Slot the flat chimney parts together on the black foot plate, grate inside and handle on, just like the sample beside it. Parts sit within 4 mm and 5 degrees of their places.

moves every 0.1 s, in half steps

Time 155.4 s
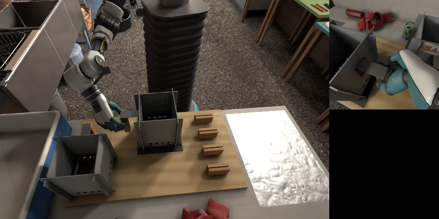C551 R458647349553583519516513402025t515526624i521565626m504567625r488560622l472562609e430604438

Rt499500500i500499500m500499500
Rt500498500i500502500m500502500r500502500l500502500
R492508488t500497500i500504500m500504500r500505500l500505500
Rt500491499i500510499m500509499r500511500l500514500
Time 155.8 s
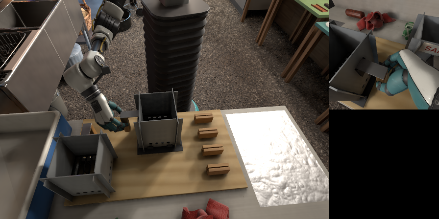C551 R458647349552583519516513402032t515523624i521569626m504570625r488564622l472566609e430604438

R492508488t500490500i500511500m500509500r500516500l500515500
Rt500494500i500507500r500512500l500512500
Rt500499500
hold
Rl501500500
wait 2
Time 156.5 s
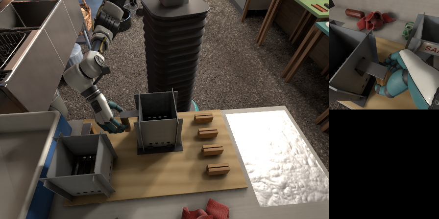C551 R458647349552583519516513402047t515516624i521578626m504577625r488578622l473580609e430604438

hold
hold
hold
R494506488
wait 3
R489490487
R485470486
R482458488
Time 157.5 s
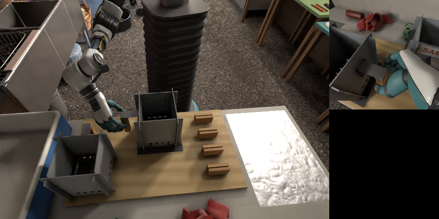C551 R457643349552583519516513402047t515516624i521578626m504577625r488578622l473580609e429603438

R481456492t500494500i500506500m500506500r500506500l500506500
R482450500t500493500i500507500m500508500r500508500l500505500
R480444508
R481448512l500503500
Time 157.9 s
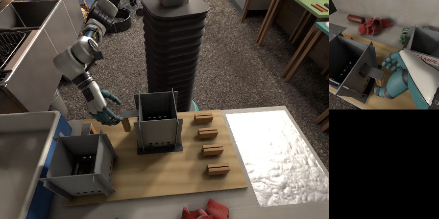C551 R455634350552583519516513402058t515510624i521583626m504584625r488584622l473585609e422599440

R484454509
R489472502
hold
hold
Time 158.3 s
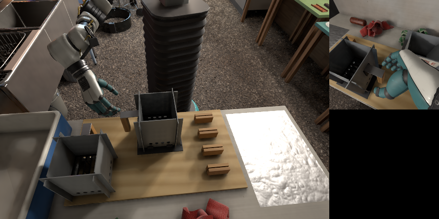C551 R453625354552583520516513402061t515509624i521584626m504585625r488586622l472587609e416596443

hold
hold
R491504488500502500500
hold
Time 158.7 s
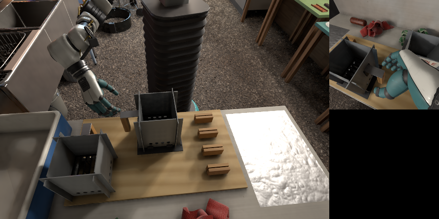C551 R453625354553583520516513402061t515509624i521584626m504585625r488586622l472587609e416596443

hold
R491504486
hold
hold
hold
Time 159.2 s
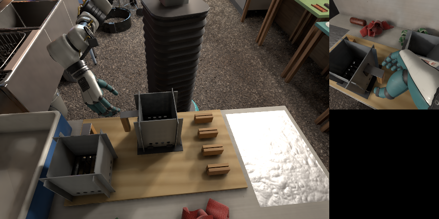C551 R453625354553583520516513402061t515509624i521584626m504585625r488586622l472587609e416596443

hold
hold
hold
hold
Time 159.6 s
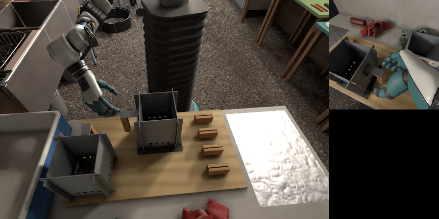C551 R453625354553583520516513402061t515509624i521584626m504585625r488586622l472587609e416596443

hold
hold
hold
hold
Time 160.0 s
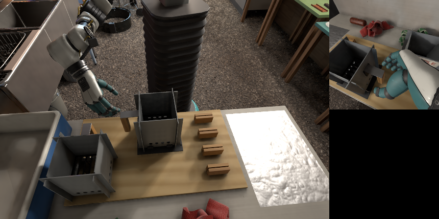C551 R453625354553583520516513402061t515509624i521584626m504585625r488586622l472587609e416596443

done
